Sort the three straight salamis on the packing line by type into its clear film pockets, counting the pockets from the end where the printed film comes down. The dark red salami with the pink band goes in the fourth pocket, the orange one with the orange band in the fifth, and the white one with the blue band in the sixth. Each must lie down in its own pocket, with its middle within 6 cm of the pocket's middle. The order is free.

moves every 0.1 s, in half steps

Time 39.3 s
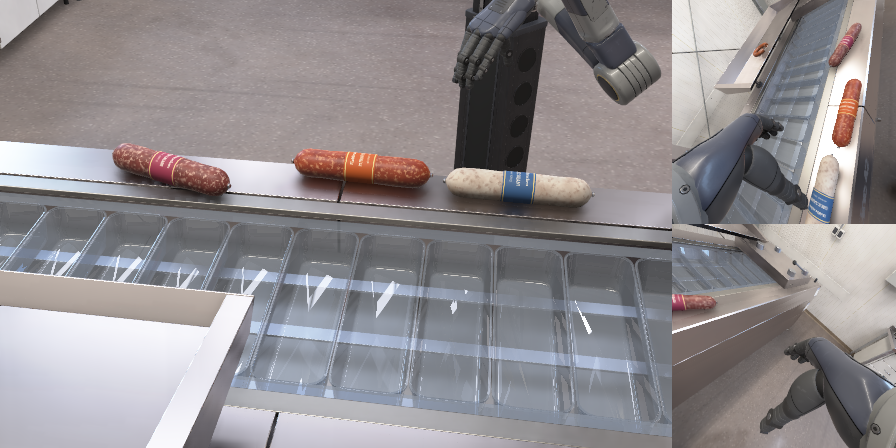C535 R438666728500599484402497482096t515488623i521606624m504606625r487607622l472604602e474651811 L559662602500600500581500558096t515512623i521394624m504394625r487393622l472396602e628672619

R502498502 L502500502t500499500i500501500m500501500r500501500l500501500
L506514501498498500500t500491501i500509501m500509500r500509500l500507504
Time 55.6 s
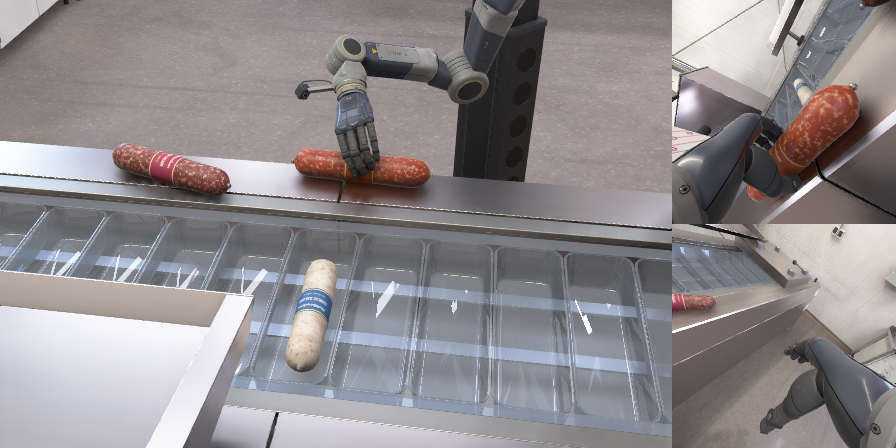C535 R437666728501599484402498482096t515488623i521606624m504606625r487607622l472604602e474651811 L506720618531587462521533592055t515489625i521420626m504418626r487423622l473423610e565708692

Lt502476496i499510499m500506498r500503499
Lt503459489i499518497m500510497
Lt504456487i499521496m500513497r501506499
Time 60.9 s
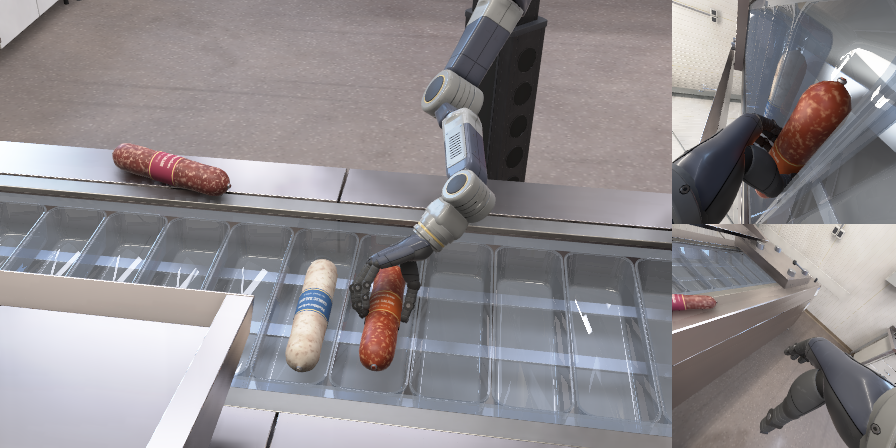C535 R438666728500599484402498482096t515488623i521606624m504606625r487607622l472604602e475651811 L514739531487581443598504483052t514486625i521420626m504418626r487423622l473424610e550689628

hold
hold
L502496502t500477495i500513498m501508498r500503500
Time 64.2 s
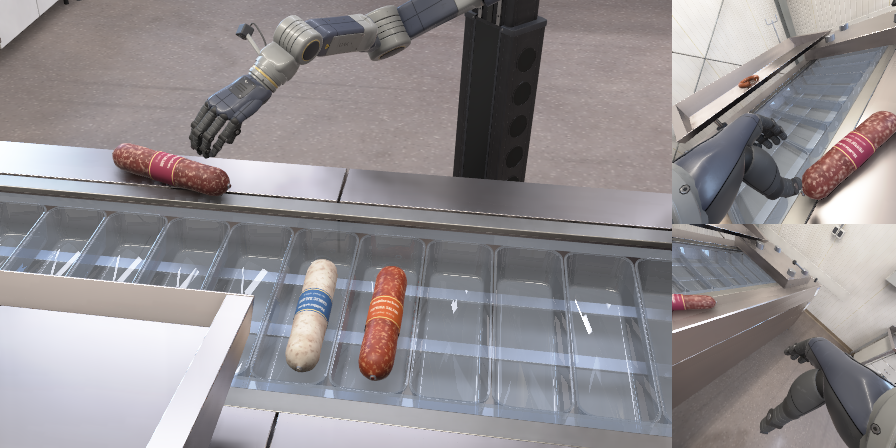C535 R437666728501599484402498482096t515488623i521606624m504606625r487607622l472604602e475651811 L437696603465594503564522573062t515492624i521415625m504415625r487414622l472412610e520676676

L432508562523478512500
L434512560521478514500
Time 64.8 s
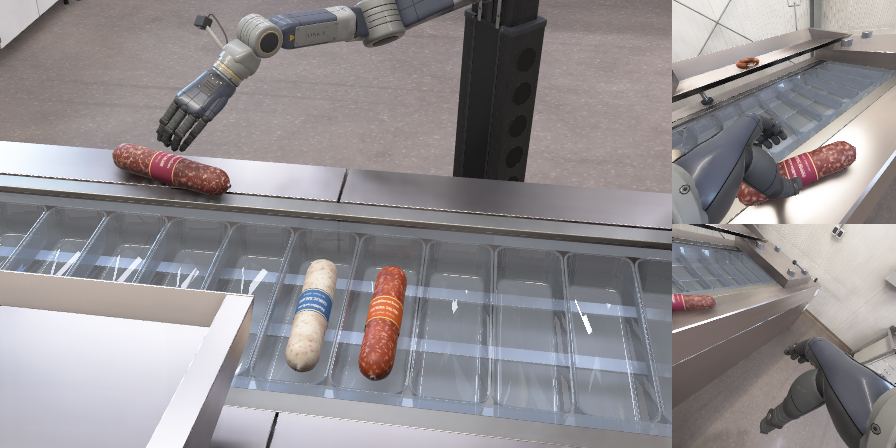C535 R437666728501599484402498482096t515488623i521606624m504606625r487607622l472604602e474651811 L419700618453587512546512588062t515492624i521415625m504415625r487414622l472412610e518671681

hold
hold
L504498498
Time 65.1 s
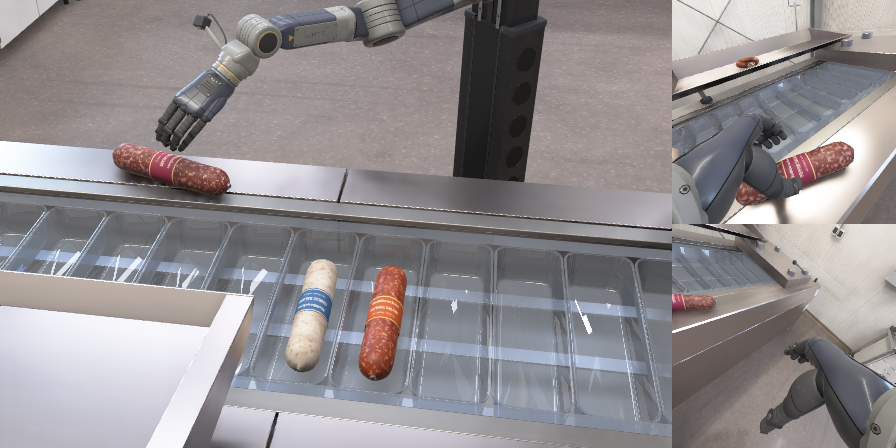C535 R437666728501599484402498482096t515488623i521606624m504606625r487607622l472604602e474651811 L419700618453587513546512588062t515492624i521415625m504415625r487414622l472412610e518671681

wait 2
L504498498
L506498497
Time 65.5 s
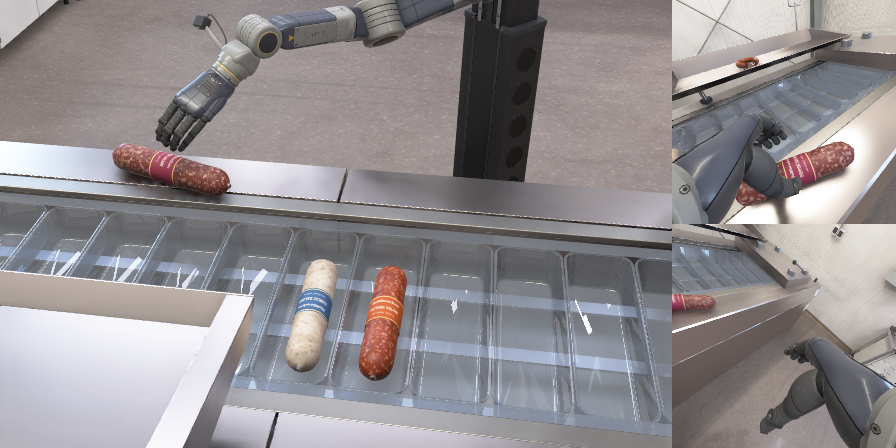C535 R437666728501599484402498482096t515488623i521606624m504606625r487607622l472604602e474651811 L419700618453587513546512588062t515492624i521415625m504415625r487414622l472412610e518671681

hold
hold
hold
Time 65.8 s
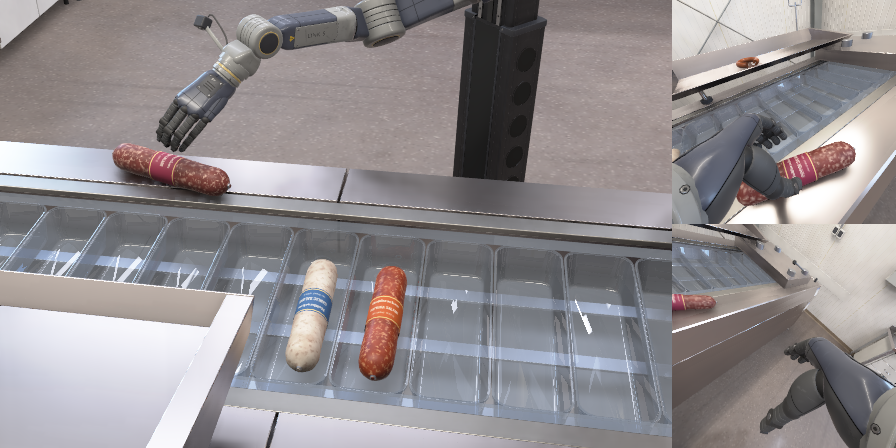C535 R437666728501599484402498482096t515488623i521606624m504606625r487607622l472604602e474651811 L419700618453587513546512588062t515492624i521415625m504415625r487414622l472412610e518671681

L492526501t500505500i500495500m500495500r500495500l500495498e497498490
L480552502e498500480
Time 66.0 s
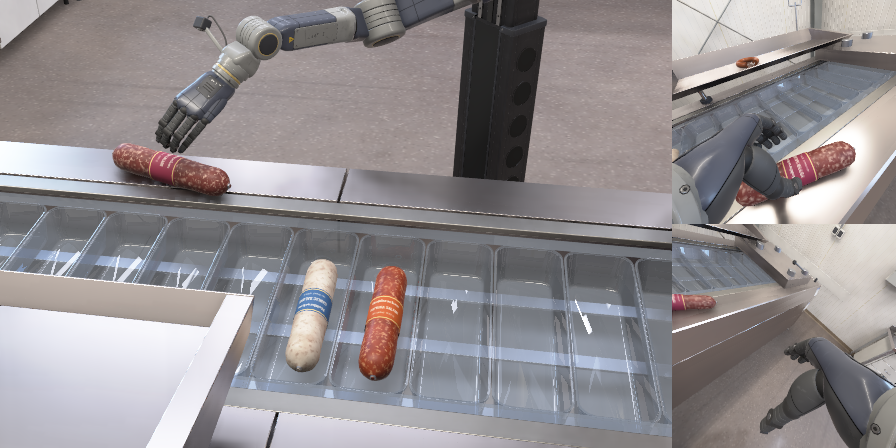C535 R437666728501599484402497482096t515488623i521606624m504606625r487607622l472604602e474651811 L418702618453587513546512588065t515493624i521413625m504414625r487413622l472411609e518671680

L478564500502498500500
L482564500l501500500
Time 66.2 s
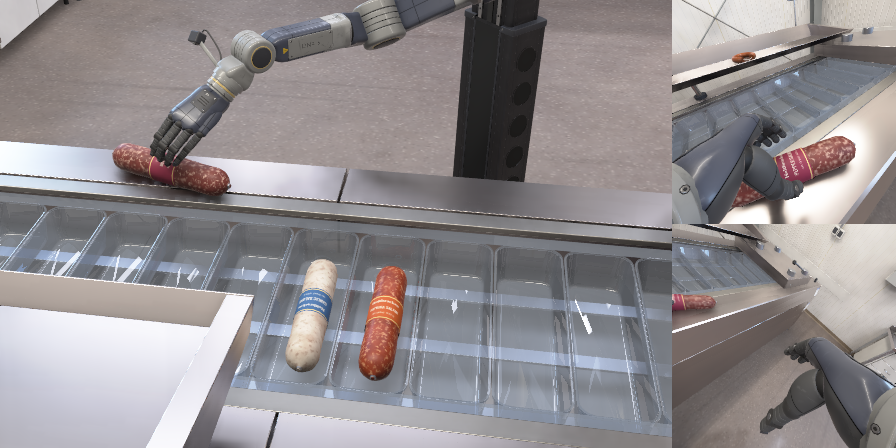C535 R437666728501599484402498482096t515488623i521606624m504606625r487607622l472604602e474651811 L415709618453587513546512588071t515496624i521410625m504410625r487410622l472408608e518672677

L490556501l500500501
L496542502
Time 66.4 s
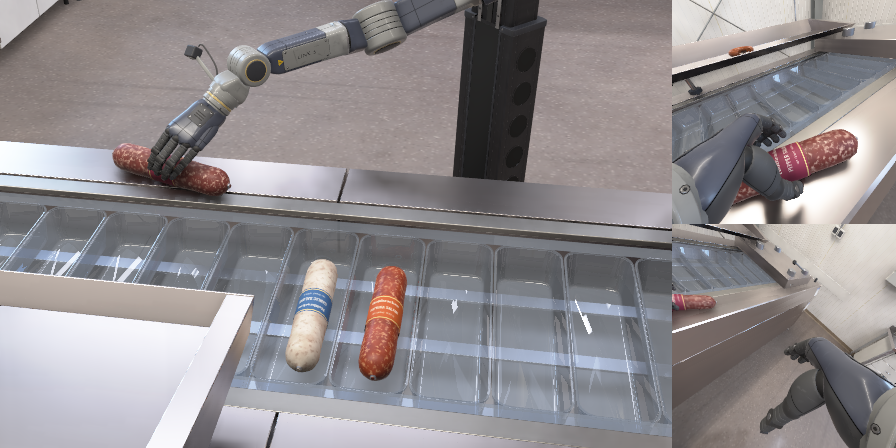C535 R437666728501599484402498482096t515488623i521606624m504606625r487607622l472604602e474651811 L413716618453587513546511588072t515497624i521410625m504410625r487410622l473408608e518673674

L500522500
L504506500
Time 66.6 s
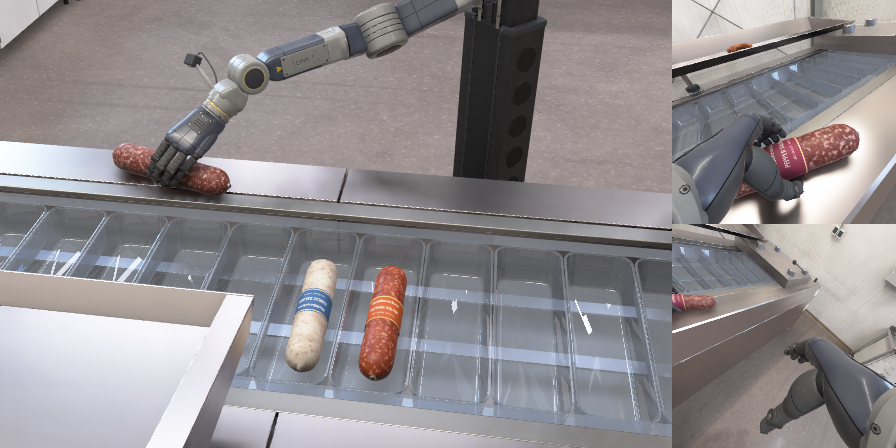C535 R437666728501599484402498482096t515488623i521606624m504606625r487607622l472604602e475651811 L413719619453587513546511588072t515497624i521410625m504410625r487410622l473409609e518673673

hold
hold
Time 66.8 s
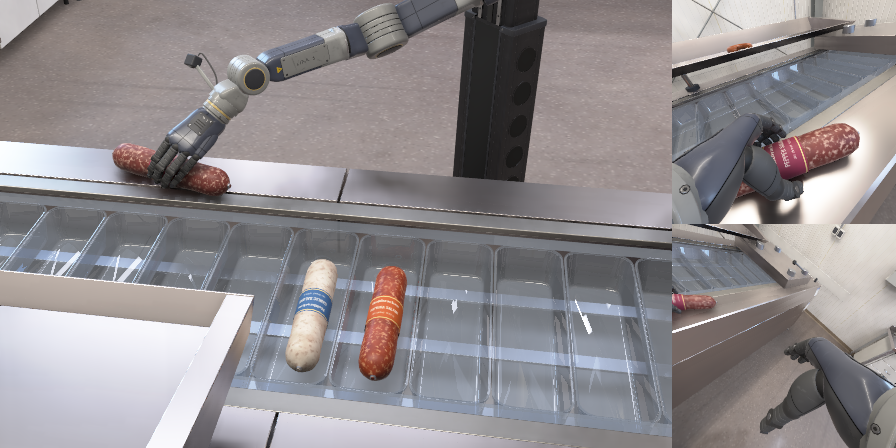C535 R437666728501599484402498482096t515488623i521606624m504606625r487607622l472604602e475651811 L413719619453587513546512588072t515497624i521410625m504410625r487410622l473410609e519673673

Lt500494500i500505500m500504500r500503500l500504500
Lt500486500i500513500m500512500r500511500l500512500
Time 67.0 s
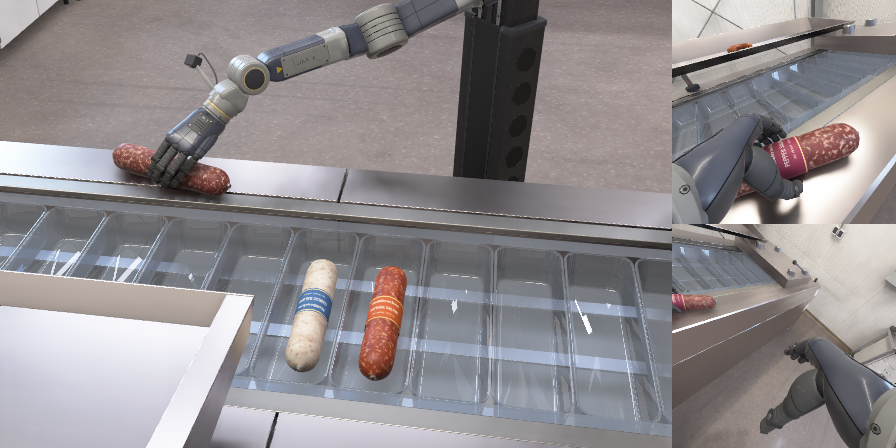C535 R437666728501599484402498482096t515488623i521606624m504606625r487607622l472604602e475651811 L413719619453587513546512588066t515494624i521413625m504412625r487412622l473413610e519673673

Lt500486500i500513500m500512500r500511500l500507500
Lt500488500i500512500m500512500r500512500l499494498
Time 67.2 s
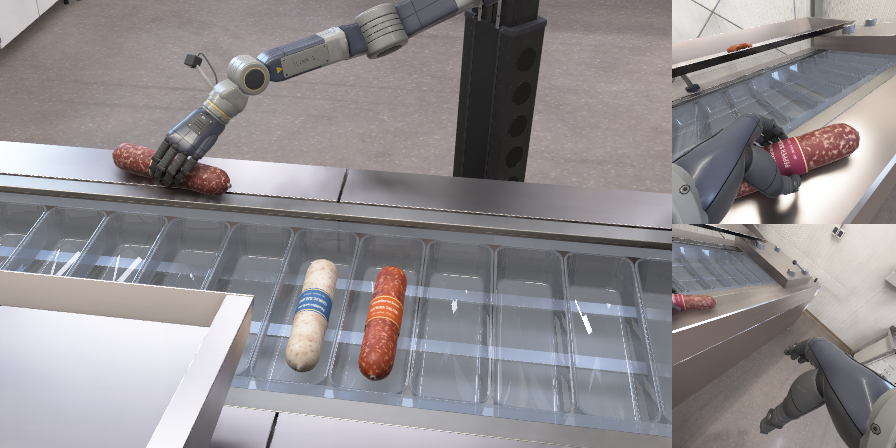C535 R437666728501599484402498482096t515488623i521606624m504606625r487607622l472604602e475651811 L413719619453587513546512588053t515488624i521420625m504420625r487420622l473419610e519673673

Lt500493500i500503500m500499500r500504500l499497499
Lt501476496i500511499m500503499r500503499
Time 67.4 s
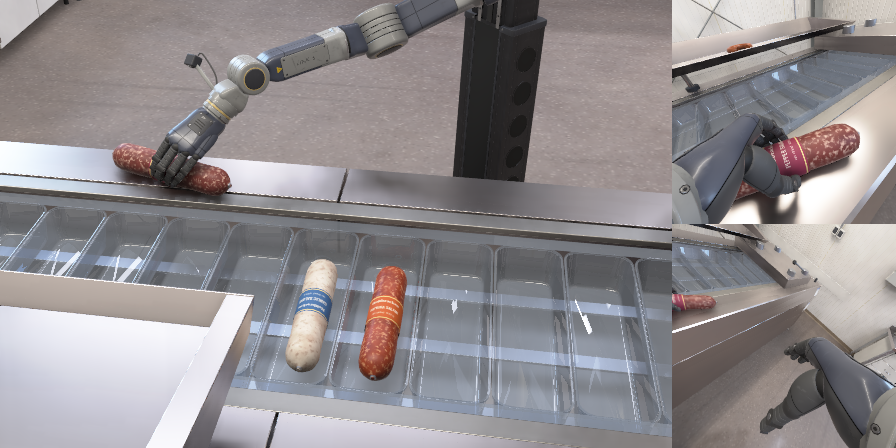C535 R437666728501599484402498482096t515488623i521606624m504606625r487607622l472604602e475651811 L413719619453587513546511588053t515488625i521420626m504420626r487422622l472415609e519673673

Lt503459489i499519497m500507498r501505499l500503501
Lt504457486i499522495m501510497l500504501
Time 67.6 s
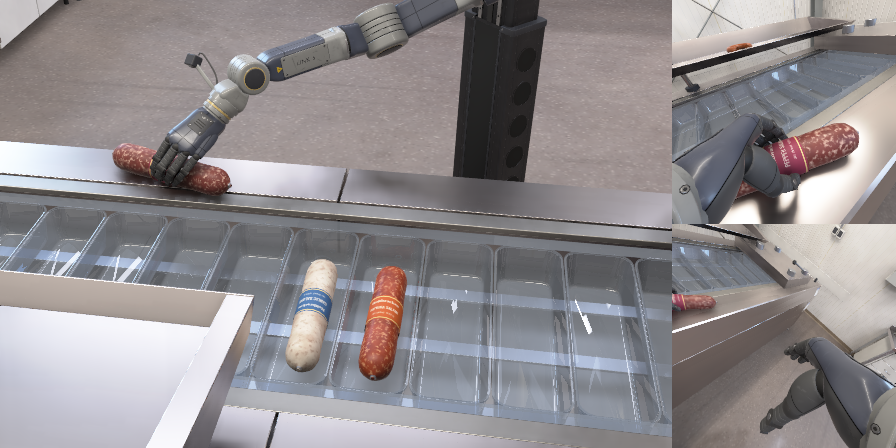C535 R437666728501599484402498482096t515488623i521606624m504606625r487607622l472604602e475651811 L413719619453587513546511588051t515485624i521420626m504420625r487421622l472416610e519673673

L502494498t504456485i500526494m501513497l500503500
L507478495l501500500
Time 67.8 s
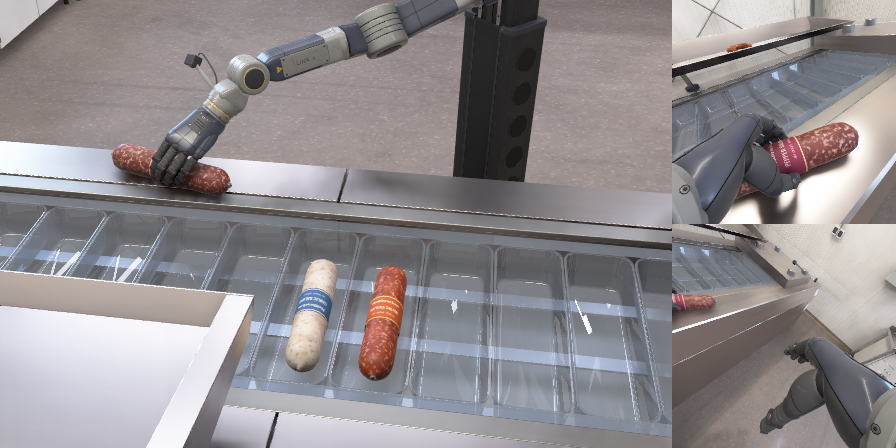C535 R437666728501599484402498482096t515488623i521606624m504606625r487607622l472604602e475651811 L413719619453587513546511588050t516485624i521420626m504420625r488421622l473419610e519673673

L515456489500496502500r500507499l500500499
L534438479500486502500i499526494l500501500
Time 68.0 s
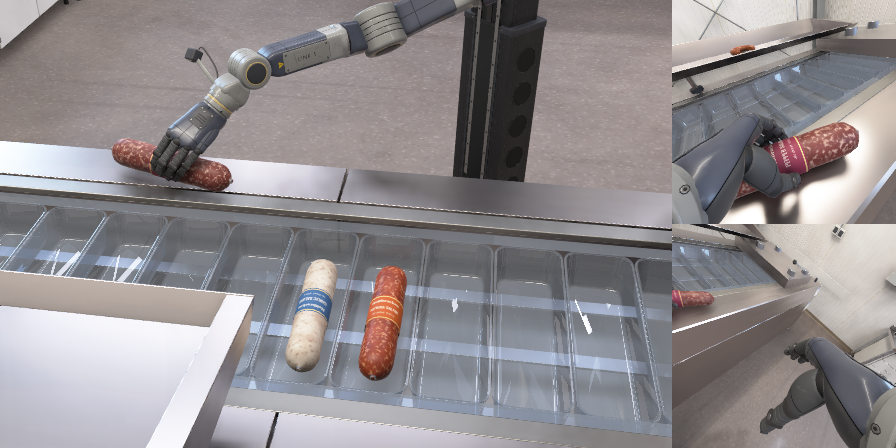C535 R437666728501599484402498482096t515488623i521606624m504606625r487607622l472604602e474651811 L414714617452587512543511589050t516485624i521420626m504420625r488421622l473419609e519673675

L555432469500478502500
L572438459500472500500t503456485l500502500e505502535
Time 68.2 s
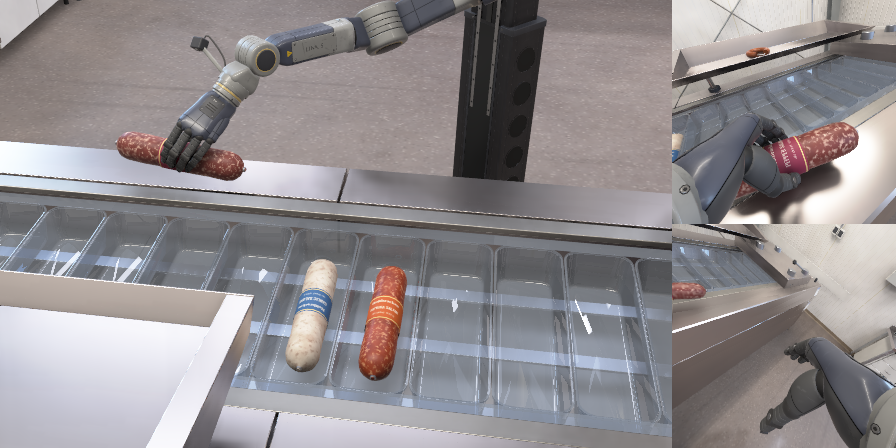C535 R437666728501599484402498482096t515488623i521606624m504606625r487607622l472604602e475651811 L421707613451587507535512593050t516485624i521420626m504420625r487421622l473419609e519674679

L581450452500468500500e505502529
L586462446500466500500e508508519
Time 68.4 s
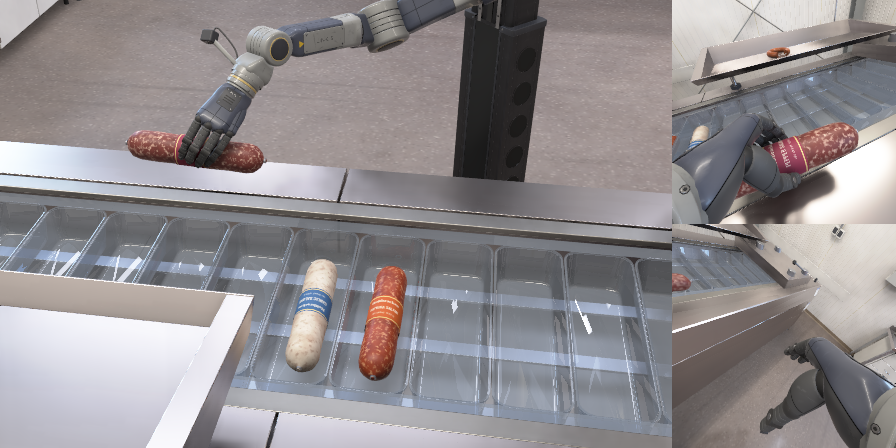C535 R437666728501599484402498482096t515488623i521606624m504606625r487607622l472604602e475651811 L430703607450587501523511597050t516485625i521420626m504421625r487421622l473420609e520675683

L586470444500464500500m500513497l500502500e507508511
L588476444502464500500e505508507
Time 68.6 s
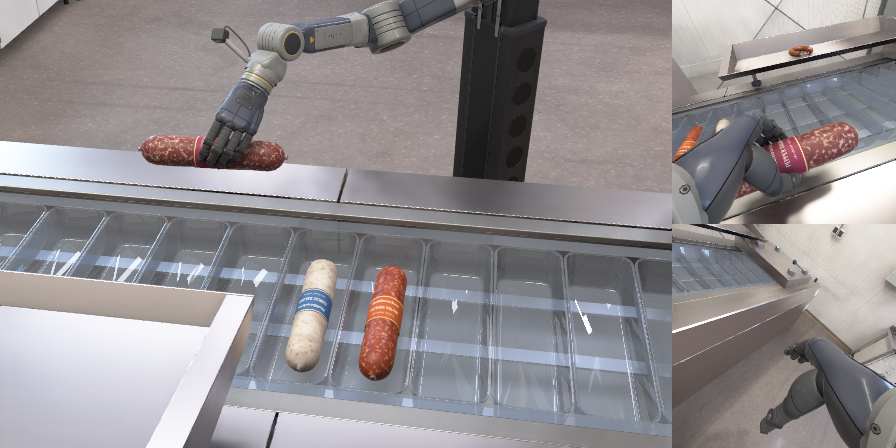C535 R437666728501599484402498482096t515488623i521606624m504606625r487607622l472604602e475651811 L439700601450587495509511599050t516485625i521420626m504421625r487421622l473421609e521676684

L588478444502466500500e504506502
L588482444500466500500e502506498
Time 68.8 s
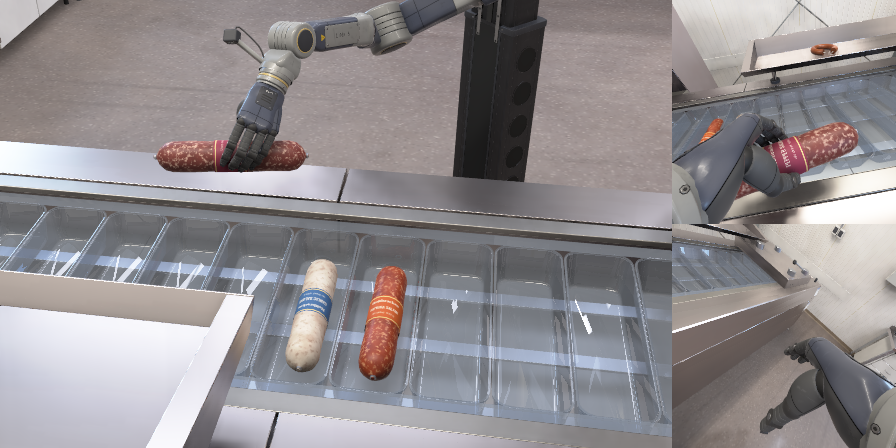C535 R437666728501599484402498481096t515488623i521606624m504606625r487607622l472604602e475651811 L448699594451587489496510599050t516485625i521420626m504421625r487421622l473421609e522677685

L588484444500466500500e503506494
L590486445500466498500t503457485l500502500e501504488
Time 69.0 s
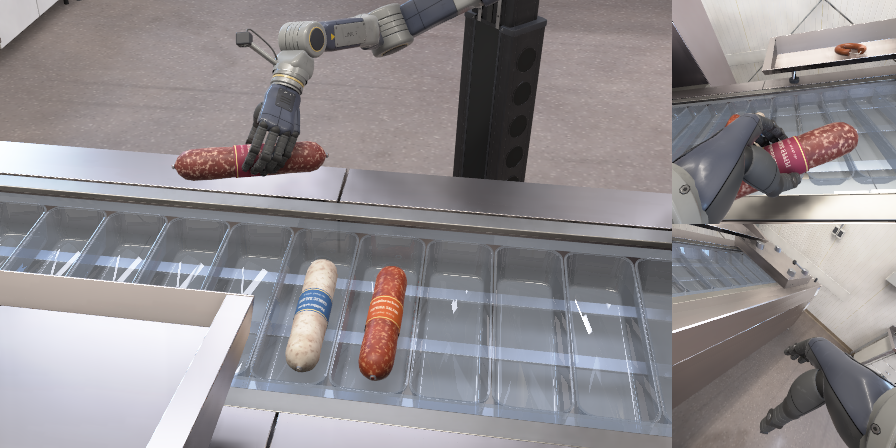C535 R437666728501599484402498482096t515488623i521606624m504606625r487607622l472604602e475651811 L458698588453587483483510598050t516485625i521420626m504421625r487421622l473421609e523678685

L590488445500466498500e499502486
L588492444500466500500e498502482
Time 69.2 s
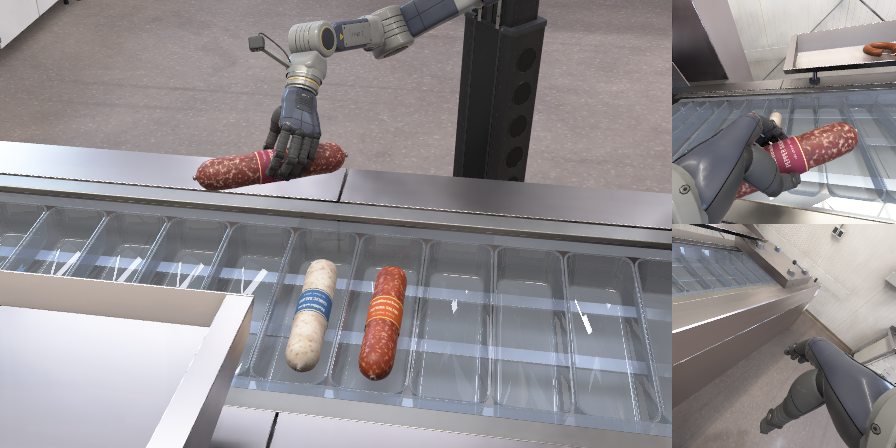C535 R437666728501599484402498482096t515488623i521606624m504606625r487607622l472604602e475651811 L468697581456587477470510595050t516485625i521420626m504421625r487421622l473421609e523678684

L588496446500466500500e496502478
L588496446500466500500e497500474
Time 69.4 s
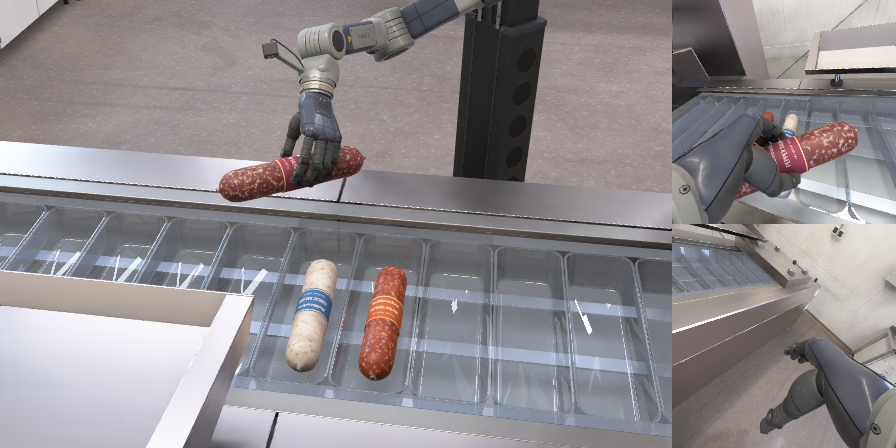C535 R437666728501599484402498482096t515488623i521606624m504606625r487607622l472604602e475651811 L477697575459587472458510590050t516485625i521420626m504421625r487421622l473421609e523679681

L586498446502466500500e495498469
L586500444500466500500e495498465
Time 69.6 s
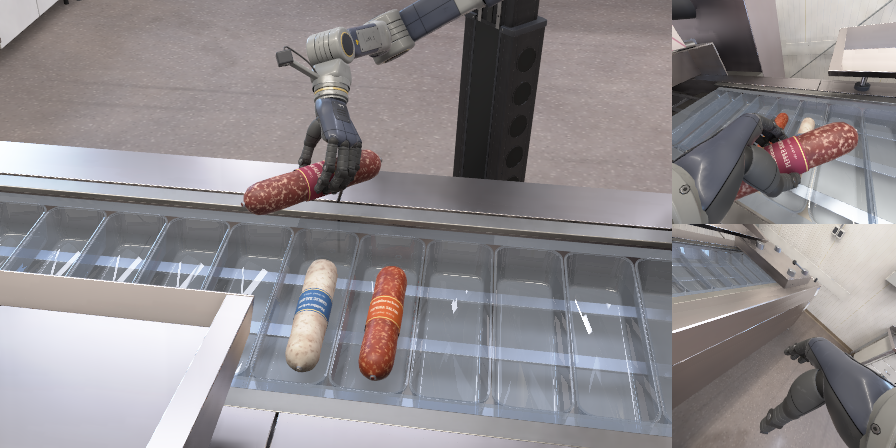C535 R437666728501599484402498482096t515488623i521606624m504606625r487607622l472604602e475651811 L486697569463587467446509584050t516485625i521420626m504421625r487422622l473421609e522679678

L588502444500466500500e496498461
L588504446502466500500t502457485l500502500e496498457
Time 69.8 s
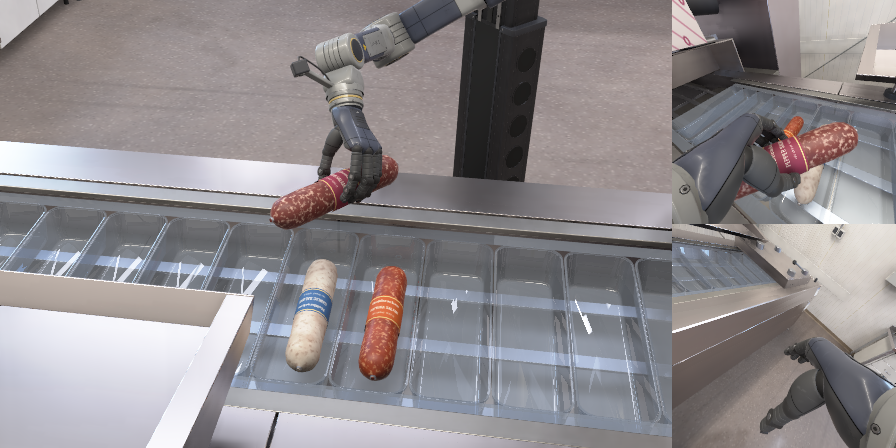C535 R437666728501599484402498482096t515488623i521606624m504606625r487607622l472604602e475651812 L496698562468587463436509576050t516485625i521420626m504421625r487422622l473421609e522679674

L586506446500466500500e497496453
L584508446500466500500e499494452
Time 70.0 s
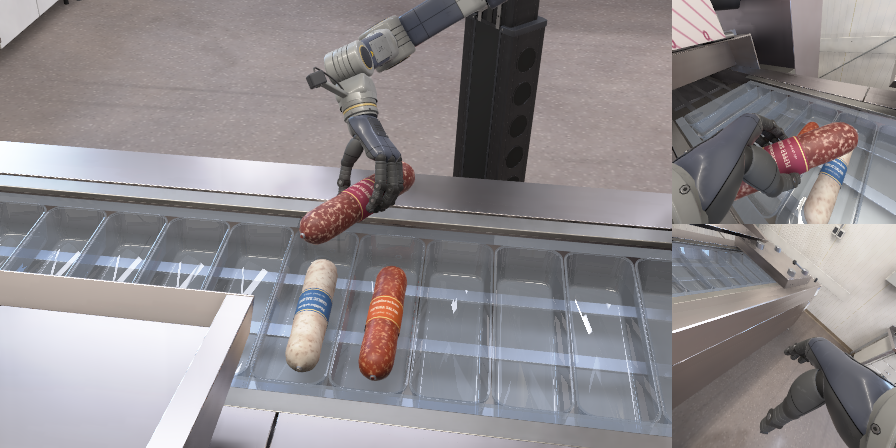C535 R437666728501599484402498482096t515488623i521606624m504606625r487607622l472604602e475651811 L505700556473587459426509567050t516485625i521420626m504421625r487422622l472422609e522679670

L584510446500466500500e501494446
L584514446500466500500e504496442
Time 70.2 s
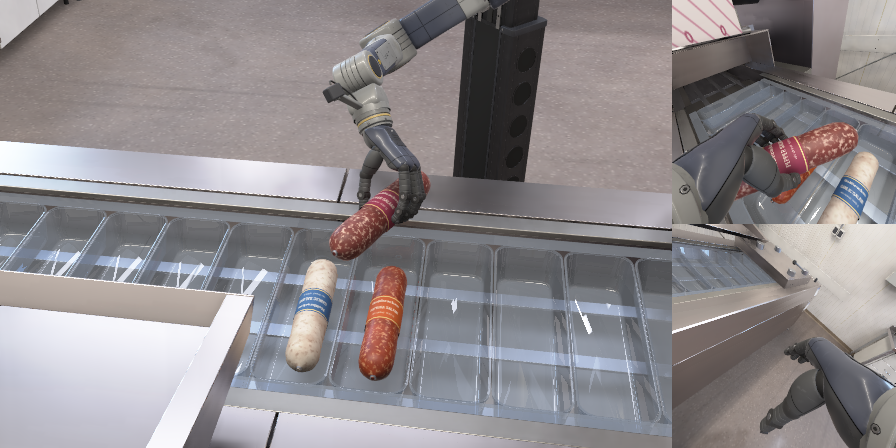C535 R437666728501599484402498482096t515488623i521606624m504606625r487607622l472604602e475651812 L515701549478587456418509557050t516485625i521420625m504421625r487422622l472422609e522678664

L584518448502466500500e506494438
L584522448502466500500e511494435
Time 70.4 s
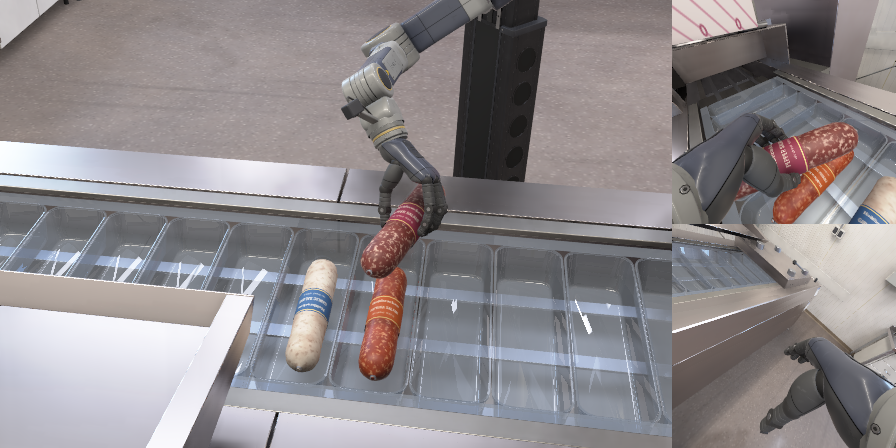C535 R437666728501599484402498482096t515488623i521606624m504606625r487607622l472604602e475651812 L524704543484588454411508546050t516485625i521420625m504421625r487422622l472422609e523678657

L581524450500466500500e515494433
L573530453500466500500t501458486i500525494m501512497l501502500e521492434
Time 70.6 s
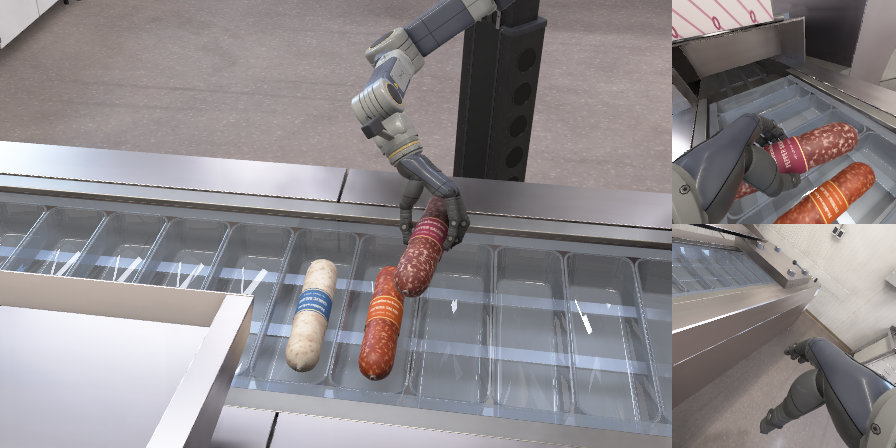C535 R437666728501599484402498482096t515488623i521606624m504606625r487607622l472604602e475651811 L533708537491588453406508533050t516485625i521420625m504421625r487422622l472422609e524677650

L564534460500466500500e523490434
L547530473500472500500
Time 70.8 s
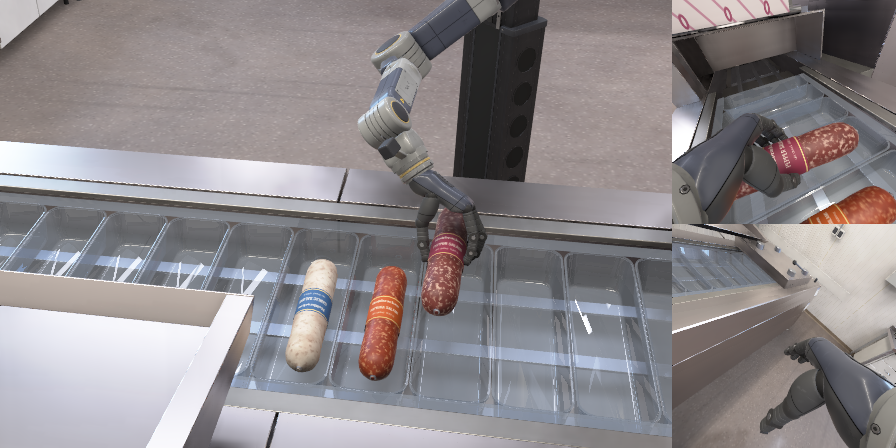C535 R438666728500599484402497482096t515488623i521606624m504606625r487607622l472604602e475651812 L540712533497588452403508521050t515486625i521421625m504421625r487422622l473422609e527676643

L530522483500480500500
L515510493
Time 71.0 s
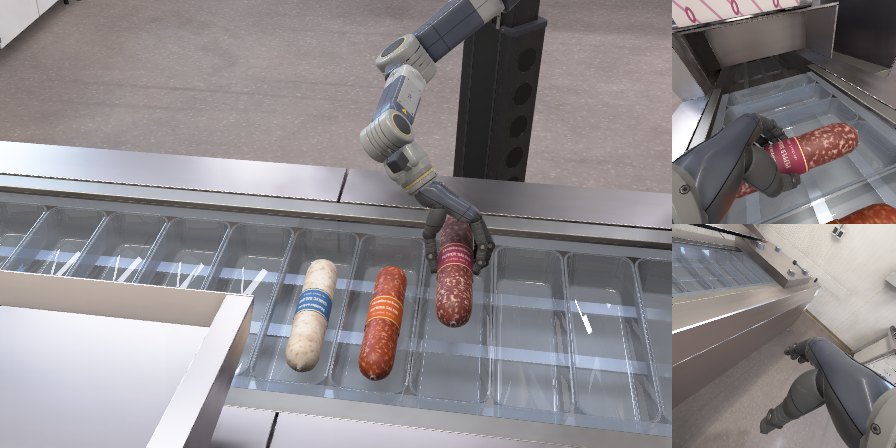C535 R438666728501599484402498482096t515488623i521606624m504606625r487607622l472604602e475651812 L542715531500588452401508515050t515486625i521421625m504421625r487422622l473422609e529676638

hold
hold
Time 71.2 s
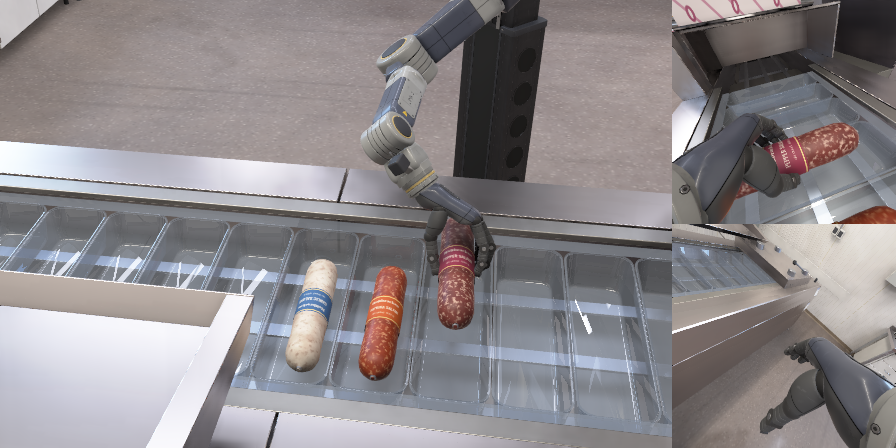C535 R438666728501599484402498482096t515488623i521606624m504606625r487607622l472604602e475651812 L542715531500588452401508515050t515486625i521421625m504421625r487422622l473421609e529676638

hold
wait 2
L502494504
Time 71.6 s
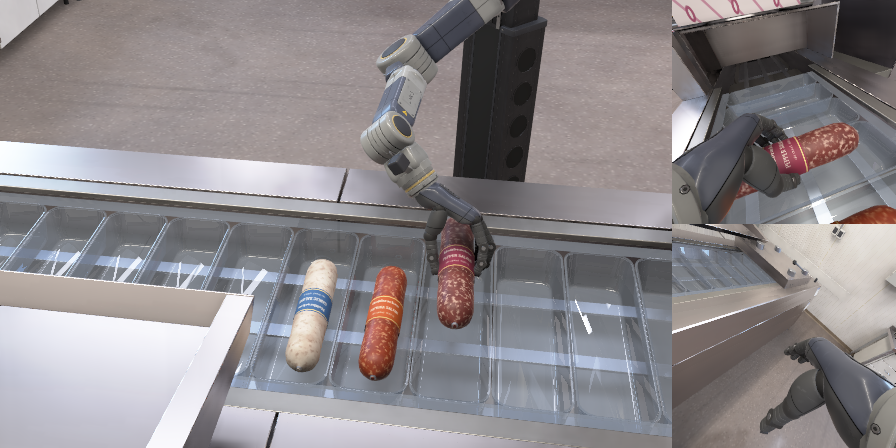C535 R438666728501599484402498482096t515488623i521606624m504606625r487607622l472604602e475651812 L542715531500588452401508515050t515486625i521421625m504421625r487422622l473421609e529676638

hold
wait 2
L498512502508500501500
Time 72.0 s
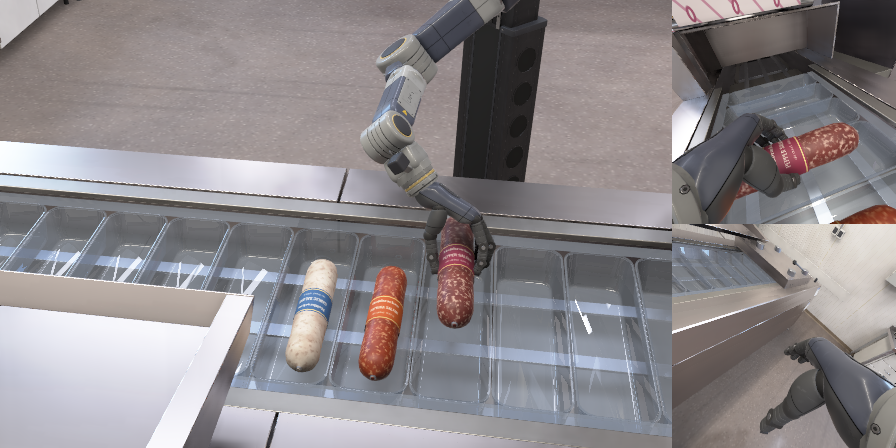C535 R438666728501599484402498482096t515488623i521606624m504606625r487607622l472604602e475651812 L542715531500588452401508515050t515486625i521421625m504421625r487422622l473421609e529676638

L496532500514500499500
L498538498516500498500
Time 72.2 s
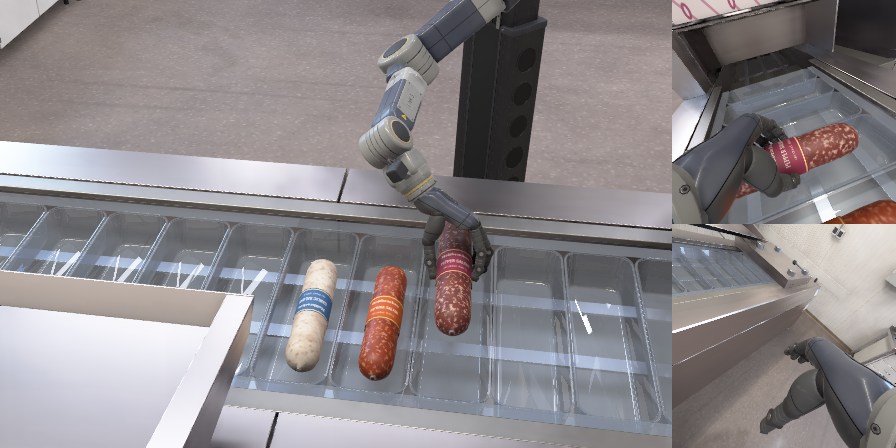C535 R438666728501599484402497482096t515488623i521606624m504606625r487607622l472604602e475651812 L541719531500590457402507516050t515486625i521421625m504421625r487422622l473421609e530675635

L500536498516500498500
L502536500516500498500
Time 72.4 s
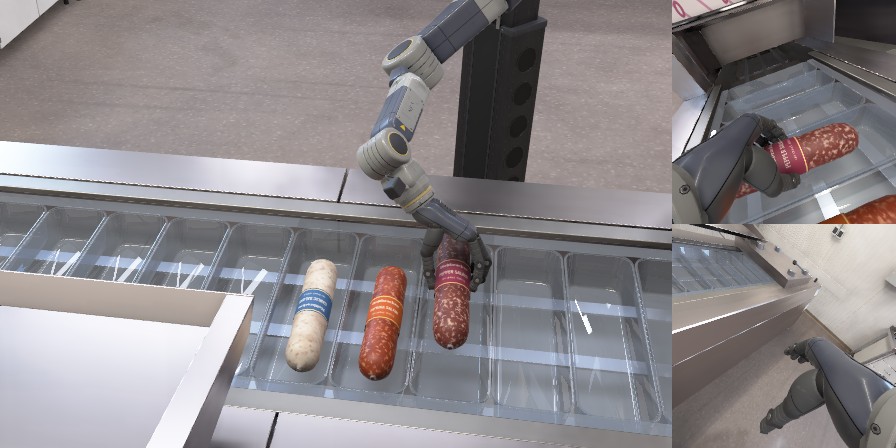C535 R437666728501599484402498482096t515488623i521606624m504606625r487607622l472604602e475651812 L541724531501593463402508516050t515486625i521421625m504421625r487422622l473422609e532674631

L502538500514500499500
L502538502
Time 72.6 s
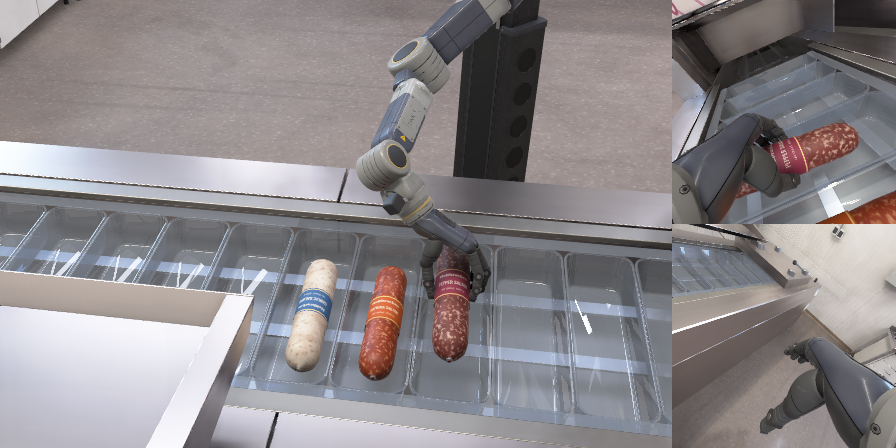C535 R438666728501599484402498482096t515488623i521606624m504606625r487607622l472604602e475651812 L541729531502595468402508516050t515486625i521421625m504421625r487422622l473422609e535673627

L502536502502500500500
L500528504
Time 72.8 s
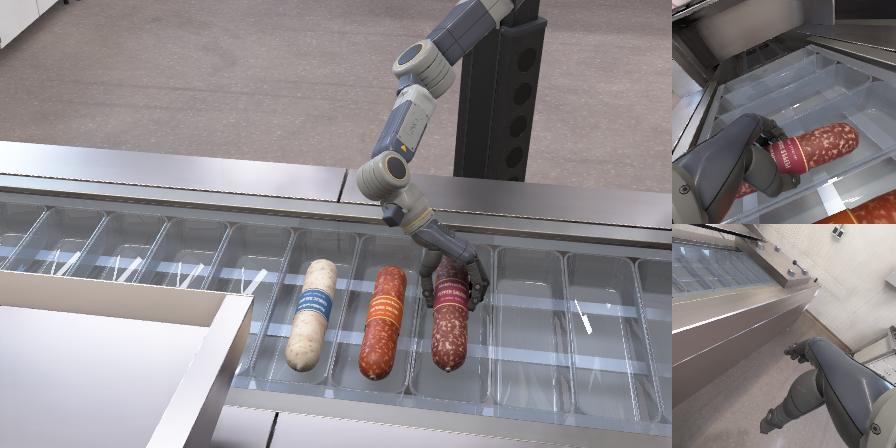C535 R438666728500599484402497482096t515488623i521606624m504606625r487607622l472604602e475651812 L541734531502595469402507516050t515486625i521421625m504421625r487422622l473421609e537674626

L502518504
L500508504
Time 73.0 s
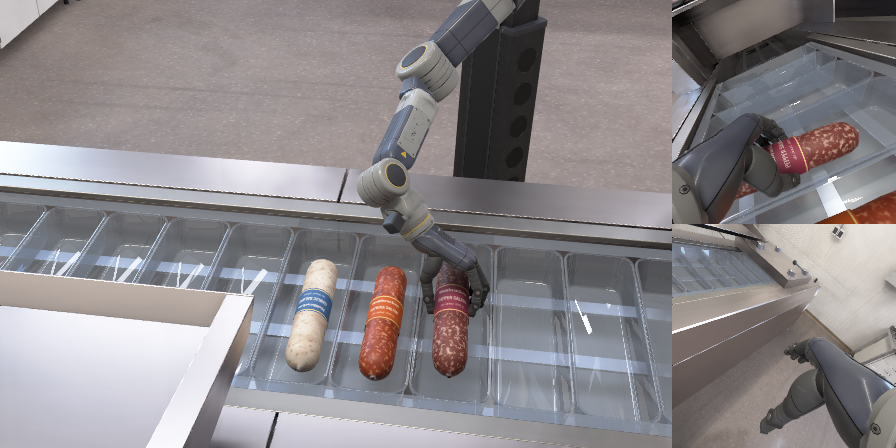C535 R438666728500599484402497481096t515488623i521606624m504606625r487607622l472604602e475651811 L542736530502595468402507516050t515486625i521421625m504421625r487422622l473422609e538674625

hold
Lt502458486i499523495m500511497r501506499l499502500
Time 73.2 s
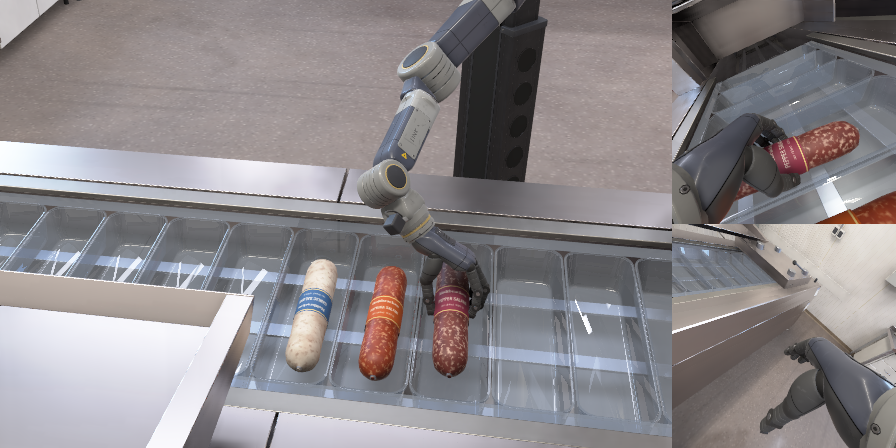C535 R438666728500599484402497482096t515488623i521606624m504606625r487607622l472604602e475651811 L542737530502595468402507516050t515486625i521421625m504421625r487422622l473422609e538674625

hold
L498502504t501468492i500518497m500508498r501504499l500502500
Lt500489499i500506500m500503500r500502500l501501500
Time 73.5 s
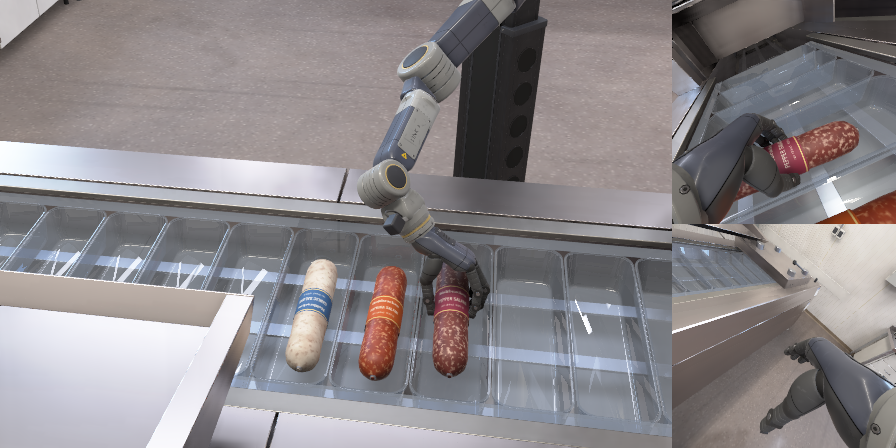C535 R438666728500599484402497482096t515488623i521606624m504606625r487607622l472604602e475651811 L542737530502595468402507516050t515486625i521420625m504421625r488421622l472421609e538674624

L498500504t500501500i501499500m500499500r500499500l501499500
L498498504t500502500i500498500m500498500r500498500l500498500
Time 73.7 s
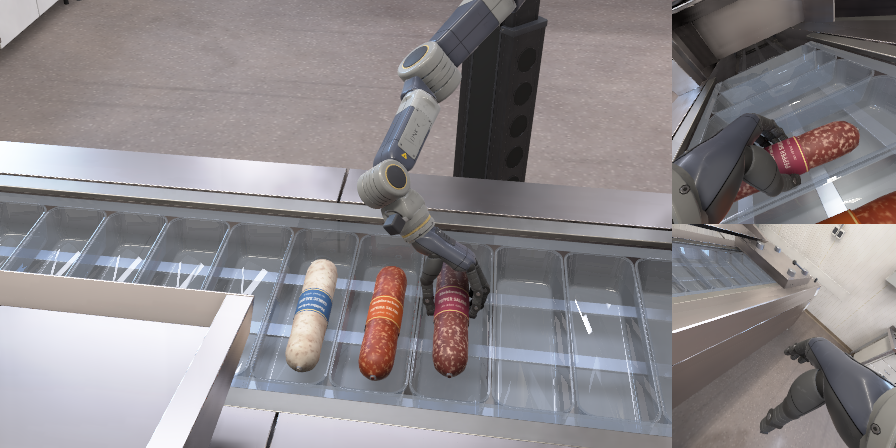C535 R438666728500599484402497482096t515488623i521606624m504606625r487607622l472604602e475651811 L542737530502595468402507516052t515487625i521419626m504421626r487420622l473421609e538674624

L498496504t500503499i500497499m500496499r500497500l500497500
L498494504t500505499i500497500m500495499r500496500l501498500
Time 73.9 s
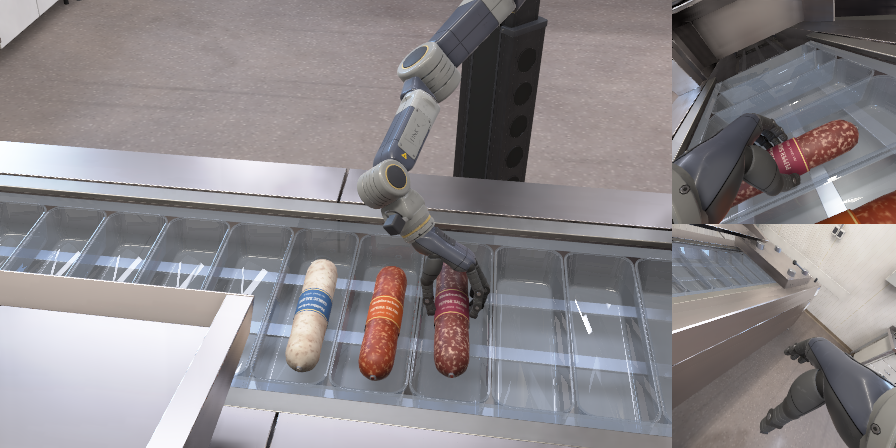C535 R438666728501599484402498482096t515488623i521606624m504606625r487607622l472604602e475651811 L542737530502595469402507516052t515485625i521417625m504420626r487418622l473419609e538674624

L498488504t501515498i500489500m500486499r500489500l501492500
L500474504t501518498i500492500m501483499r500492500
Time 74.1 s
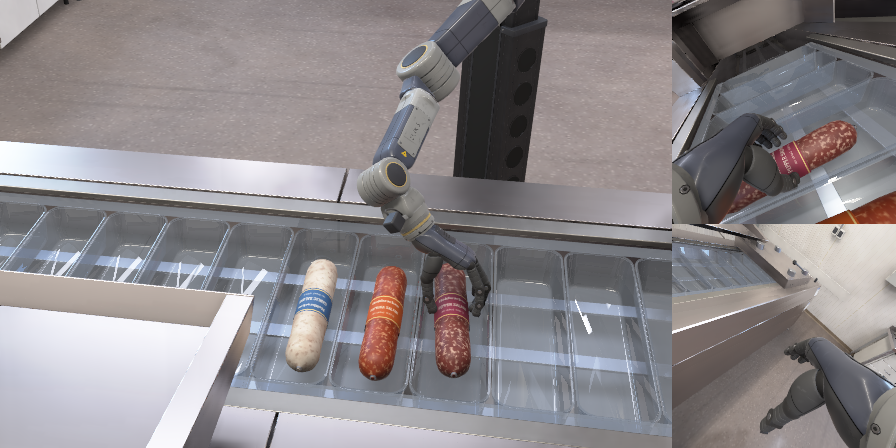C535 R438666728500599484402497482096t515488623i521606624m504606625r487607622l472604602e475651811 L542735530502595469402507516056t515485624i521410625m504419625r487412622l473413609e538674625

L499458506t501519499i500497500m501481499l500495500e479488512
L498434504t500521499m500481499r500498499e472480515
